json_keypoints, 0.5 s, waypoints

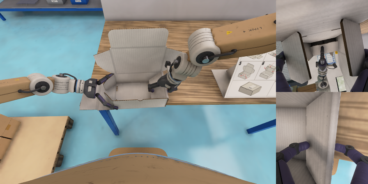R 416 -101 34, 20 22 -96, 8 -97 -21, 50, tips 0 -34 136, 0 32 134. L 409 100 44, 9 -93 -37, 98 2 17, 126, tips 0 89 135, 0 -81 140. Base. Head 0 57. Camera 93 1 537, 54 0 -84, 0 -100 0
{"right": {"points": [392.2, -127.6, 148.3, 413.1, -67.1, 40.9, 418.4, -135.0, 26.3], "thumb": [0.0, -34.2, 135.9], "index": [0.0, 32.0, 133.7]}, "left": {"points": [398.5, 211.1, 88.3, 481.0, 101.8, 56.8, 337.1, 98.2, 31.3], "thumb": [0.0, 88.7, 134.7], "index": [0.0, -81.4, 140.0]}, "base": [0.0, 0.0, 0.000], "head": [0.001, 1.002]}

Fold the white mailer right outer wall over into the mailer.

{"right": {"points": [392.7, -123.0, 131.4, 415.4, -78.6, 18.0, 418.7, -139.8, 11.5], "thumb": [0.0, -30.7, 132.4], "index": [0.0, 27.0, 130.7]}, "left": {"points": [398.2, 210.5, 88.0, 481.1, 101.5, 56.7, 337.3, 97.5, 30.9], "thumb": [0.0, 90.5, 134.8], "index": [0.0, -84.3, 139.9]}, "base": [-0.1, 0.0, 0.000]}
